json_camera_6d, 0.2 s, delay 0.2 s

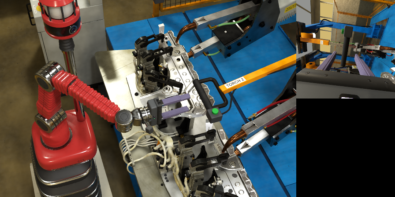R 159 19 1747, 94 -27 21, 0 62 79, 76. Camera 2792, 1 -62 -79
{"arm": {"position": [0.159, 0.019, 1.747], "rotation": [0.342, 0.741, -0.578, -0.003, 0.615, 0.788], "gripper": 0.076}}

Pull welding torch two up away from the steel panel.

{"arm": {"position": [0.206, -0.006, 1.765], "rotation": [0.343, 0.742, -0.577, -0.003, 0.615, 0.789], "gripper": 0.076}}
